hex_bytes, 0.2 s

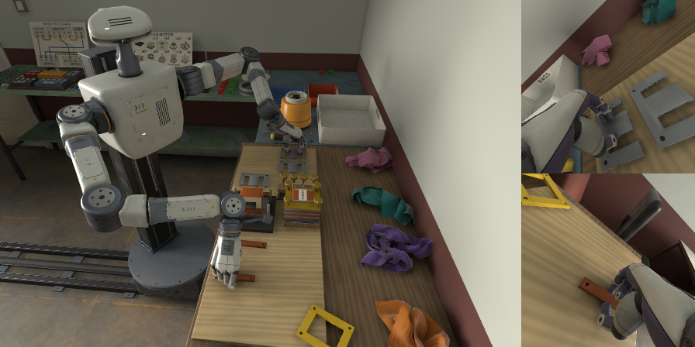R -87 797 542, 0 100 1, -12 1 -99, 7, tips 18 31 106, 18 62 108, 7 44 74, -10 40 66, -21 39 60. L 132 774 1169, 4 100 0, -100 4 4, 23, tips 15 -30 123, 23 -66 124, 6 -70 124, -10 -40 62, -21 -39 56. Base. Camera 807, -1 61 79, 100 2 0

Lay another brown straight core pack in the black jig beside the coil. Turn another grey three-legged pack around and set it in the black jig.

807803827800800800FFF8108A97A38217687988008007E68018007E18087FE7DF800800800800800800EB07ED8438268067E380F8067E880C8018017EE7F58007F5800800800
